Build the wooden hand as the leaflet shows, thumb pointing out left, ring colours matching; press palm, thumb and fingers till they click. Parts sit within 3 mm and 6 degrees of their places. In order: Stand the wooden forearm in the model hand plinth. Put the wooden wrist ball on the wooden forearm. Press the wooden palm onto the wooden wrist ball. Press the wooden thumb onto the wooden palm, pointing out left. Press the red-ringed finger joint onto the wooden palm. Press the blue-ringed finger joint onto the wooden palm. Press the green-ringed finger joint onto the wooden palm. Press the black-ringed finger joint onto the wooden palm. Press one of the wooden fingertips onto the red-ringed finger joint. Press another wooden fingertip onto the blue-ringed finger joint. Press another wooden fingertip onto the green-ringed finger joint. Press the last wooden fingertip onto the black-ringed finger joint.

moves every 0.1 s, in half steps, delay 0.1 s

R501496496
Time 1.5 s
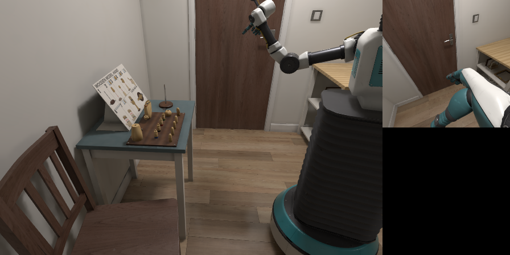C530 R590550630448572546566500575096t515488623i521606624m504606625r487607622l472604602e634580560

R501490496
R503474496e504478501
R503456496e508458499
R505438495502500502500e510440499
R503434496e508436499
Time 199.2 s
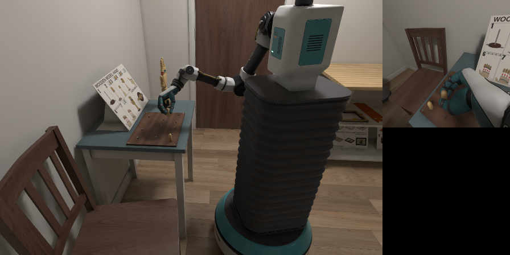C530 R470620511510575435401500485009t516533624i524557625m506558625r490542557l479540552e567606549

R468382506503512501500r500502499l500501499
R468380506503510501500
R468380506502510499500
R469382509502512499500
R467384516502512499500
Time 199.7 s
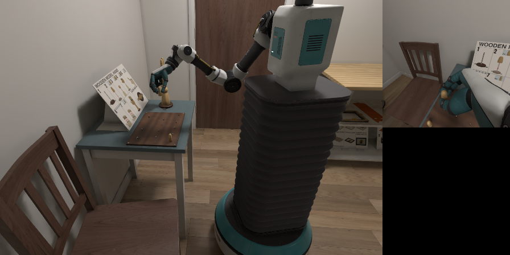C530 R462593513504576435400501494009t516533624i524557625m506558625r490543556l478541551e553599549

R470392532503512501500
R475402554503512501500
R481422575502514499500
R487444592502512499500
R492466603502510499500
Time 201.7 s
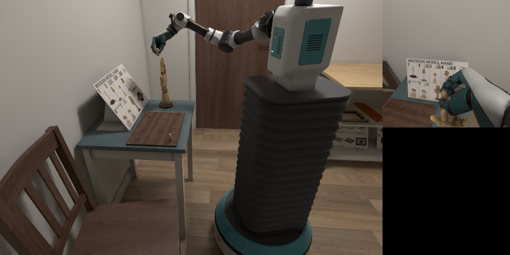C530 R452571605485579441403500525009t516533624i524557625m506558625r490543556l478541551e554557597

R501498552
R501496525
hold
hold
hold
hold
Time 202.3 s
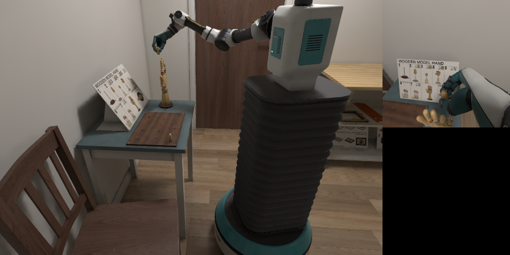C530 R451571612484580442404500527009t516533624i524557625m506558625r490543556l478541551e551555596

hold
R507494496
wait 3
R503496497
hold
R509504495
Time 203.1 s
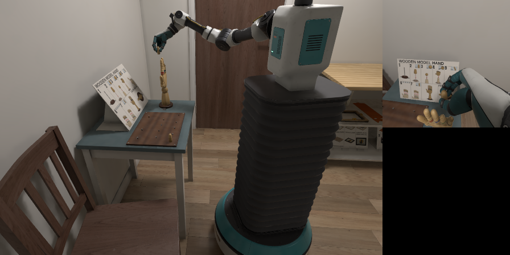C530 R452571612484580442404500527009t516533624i524557625m506558625r490543556l478541551e552555597

R520520492503500501500
R532536488504500501500
R536544487504500501500
R530544489503500501500
R519540492
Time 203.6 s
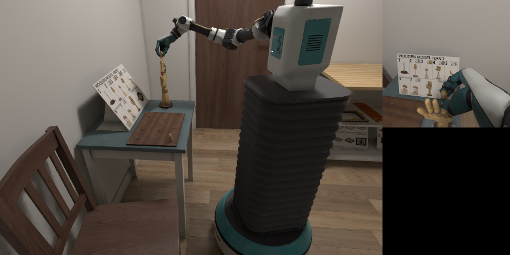C530 R457579610483581444404499527009t516533624i524557625m506558625r490543556l478541551e564555603

R507530496
R501522496
R501516496
R503512495
R503508497
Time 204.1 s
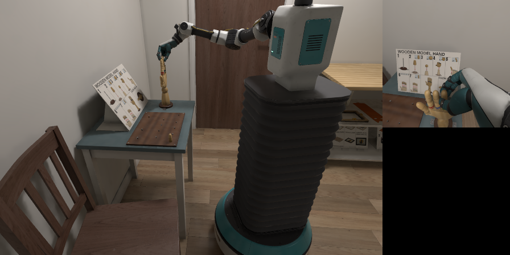C530 R458585610483581444404498527009t516534624i524557625m506558625r490543556l478541551e565556603

hold
hold
hold
R503506495502500499500t501521492i498490497m500488494
R503508495t501525490i497488496m499486493l500501500
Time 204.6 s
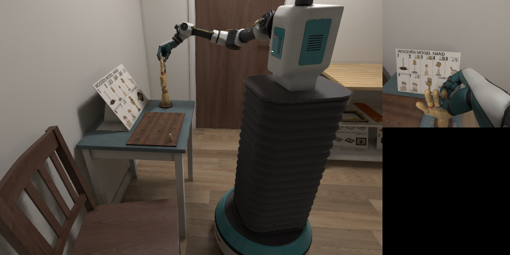C530 R458586610483581444404498527009t517534624i524557625m506558625r490543556l478541551e565557603

R503512495
R502514493
R502518493i497487495
R502518493
R502518493
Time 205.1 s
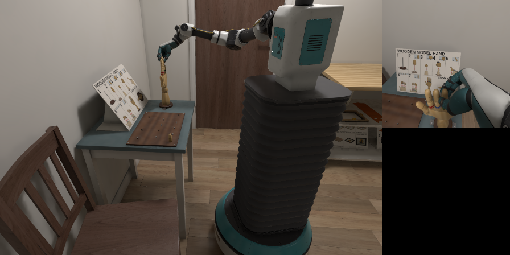C530 R458586610482581445404497527007t518535624i523557625m505557624r490543556l478542551e566557603

hold
R503506495t498523491
R504498499
R504494499
R504492499
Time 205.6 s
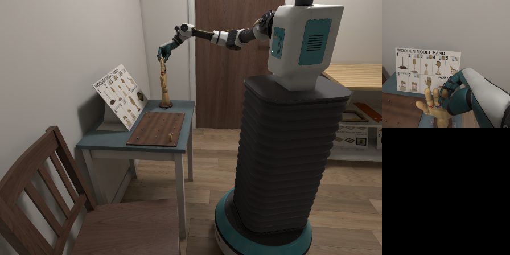C530 R458587610483582445404498527007t518535624i523557625m504557625r490543556l478542551e566557603

R504492499t497523491
hold
hold
hold
Rt498512496i499494498m501493497
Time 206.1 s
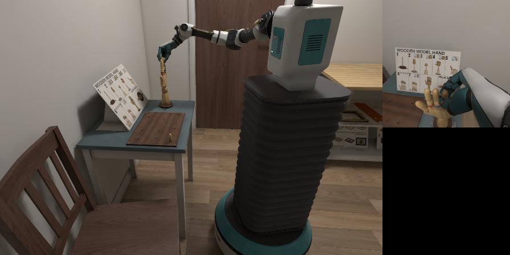C530 R458587610483582445404498527007t516535624i523556625m504558625r490543556l478542551e566557603

Rt501500500i500501500m500499500
Rt500498500i500502500m500502500
Rt500496500i500504500m499504500
Rt499490500i500512500m500511500r500499502l500499501
Rt499482499i500521499m501521499r500498505l501498505
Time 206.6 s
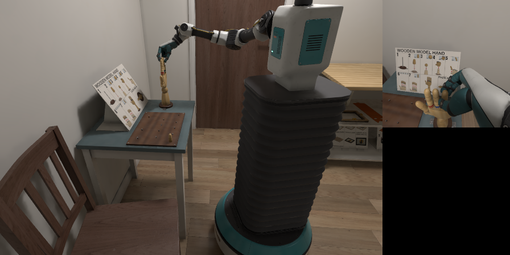C530 R458586610483582445404498527018t516530624i523562625m504563625r490543556l478542551e566557603

Rt499486500i500517500m502516500r500499504l500499503
Ri500509500m502508500r500498507l501498505
Rl501499504
hold
Rr500500502
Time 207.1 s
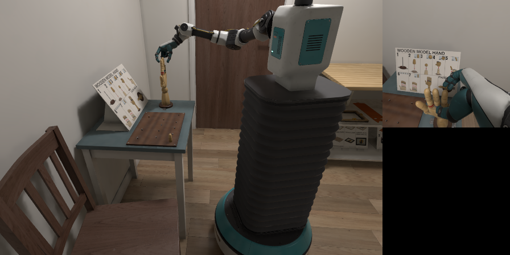C530 R458586610483582445404498527047t515516624i523578625m506577625r490540565l479539558e566557603

Ri501500500r500500502l500500502
R503482497
R503456497
R502436480500496500500
R502434447500492500500
R502452413497488499500
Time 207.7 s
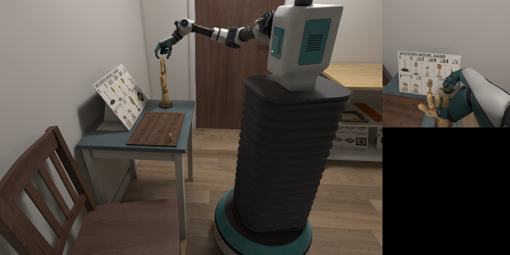C530 R458577606484581444403498524047t515516624i524578625m506577625r490540566l479539560e566554604

R502474391497486499500
R500490379496482499500
R499496377496482499500
R499498377496482499500
R499498377497482499500
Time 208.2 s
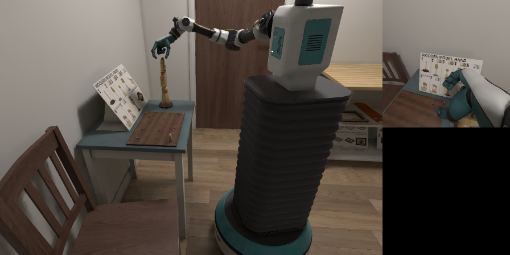C530 R458575579493580441401500512047t515516624i524578625m506577625r490540566l479539560e564560601

R501502376498482501500
R503510375496482501500
R508526382496482499500
R509540388496482499500
R512554396496482499500
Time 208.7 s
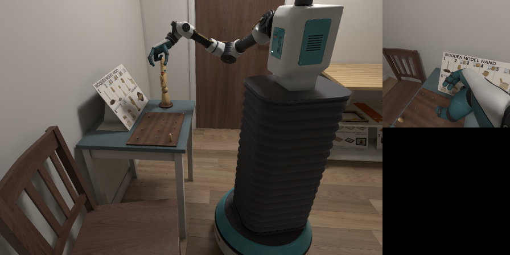C530 R459579551502578438400500497047t515516624i524578625m506577625r490540566l479539560e557576588

R515568401496482499500
R518582411497484499500
R519590421498486501500
R522592428498486501500
R522594430498486501500
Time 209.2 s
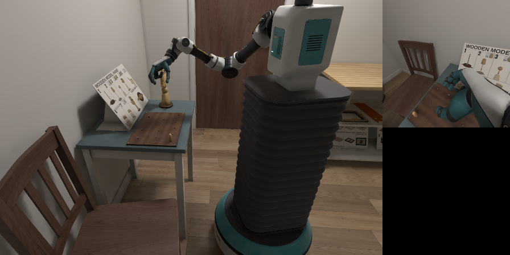C530 R464599531511577437401500484047t515516624i524578625m506577625r490540566l479539560e558592571

R522594430497488499500
R522596428497488499500
R522598428498488501500
R520596429498486501500
R520596431498486501500
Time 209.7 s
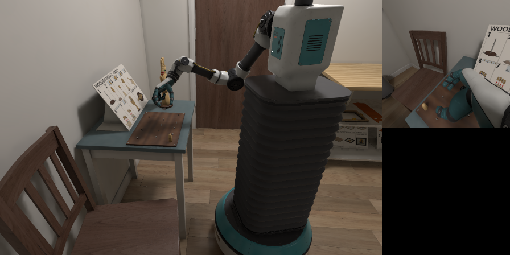C530 R469622514518575437404500473047t515516624i524578625m506577625r490540566l479539560e562603554

R520592431498488501500
R520586435498490501500
R517568447498492501500
R512544465500494500500
R507520483
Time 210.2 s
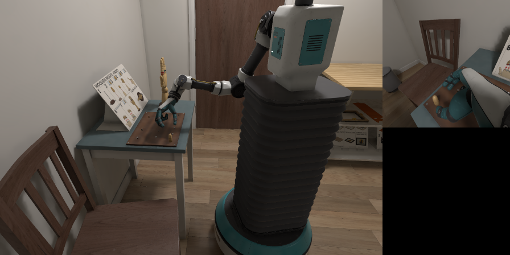C530 R473641501523574437406500465047t515516624i524578625m506577625r490540566l479539560e564606541

hold
hold
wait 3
R500498500
hold
hold
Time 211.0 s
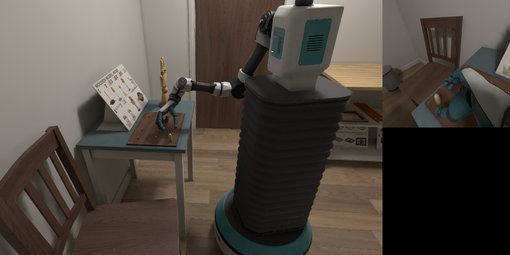C530 R473642501523574437406500465047t515516624i524578625m506577625r490540566l479539560e564606540

R500496500
hold
hold
R503508489t500505500i500495500m500495500
R504522480
R507534469i500495500m500495500
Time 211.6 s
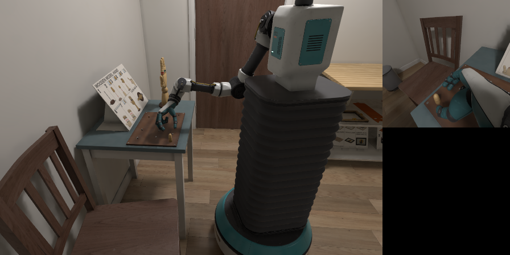C530 R473644499523574437406500465040t515519624i524574625m506574625r490540566l479539560e564606539

R507538469t500504500i500495500m500495500
R508536470500498500500t500504500i500495500m500495500
R505528475i500495500m500495500
R503516484t499504500i500495500m500495500
Rt499504500i500495500m500495500
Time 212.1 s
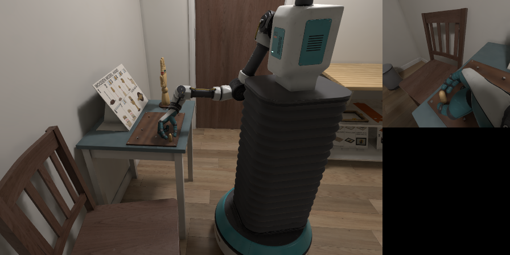C530 R474652493524574437407500464028t515524624i524567626m506567625r490540566l479539560e564607534

Rt500504500i500494500m500495500
Rt500505500i500494500m500495500
Rt500505500i500494500m500495500
Rt500505500i500494500m500495500
Rt500505500i500494500m500495500
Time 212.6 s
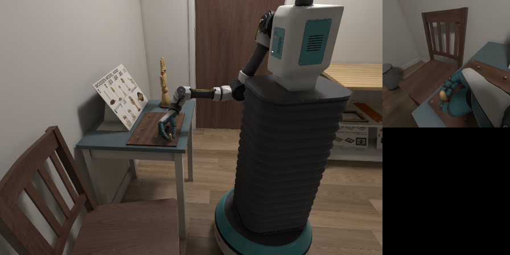C530 R474652493524574437407500464014t515530625i524559626m506559625r490540566l479539560e564607533

Rt500501500i500494500m500495500
Rt500504499i499498499m500499499
Rt501510497i498496498m500497498r500500498l500500498
Rt502516495i498495497m500495497r500500497l501500497
Ri498493497
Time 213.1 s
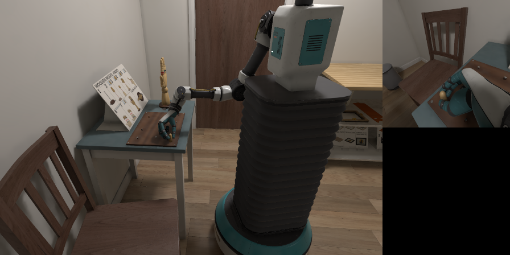C530 R474652493524574438407500464010t515532624i524557626m507558625r490540565l479539558e564607533

Rt501515496i499492497m499493497r500500497l501501497
Rr500500497
Rl500500498
R501482497r500500497l500500498
R501458497
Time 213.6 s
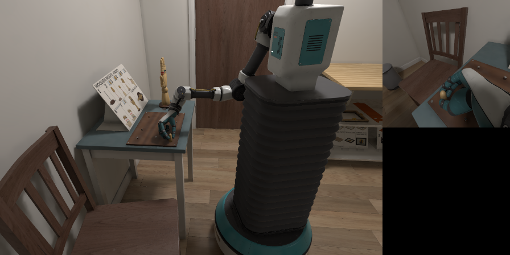C530 R474652493524574438407500464009t515533624i525557625m506557625r490540561l479540555e564607534

R499428498500502500500r500501497l500501498
R496406501500504500500
R489390504500506500500
R478384505502510499500r500501498l500501498
R472382504502512499500
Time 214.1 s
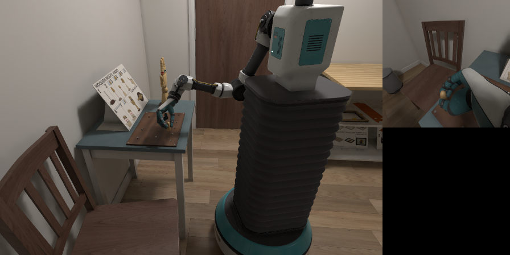C530 R471631494521575437405500468009t515533624i525557625m506557625r490541558l479541552e563607534

R468382506503514501500
R468380506503516501500i498492497r499501499
R468380506502516499500
R470380505502516499500
R468380506502514499500
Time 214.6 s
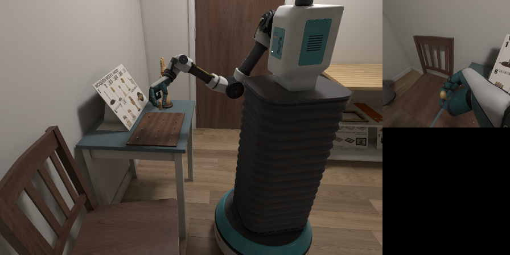C530 R463603496513576436402501481009t515533624i524557625m506557625r490542556l478542551e553602532

R469382509503514501500
R470384518503516501500
R472390538503516501500
R476406558502516499500
R483426579502514499500
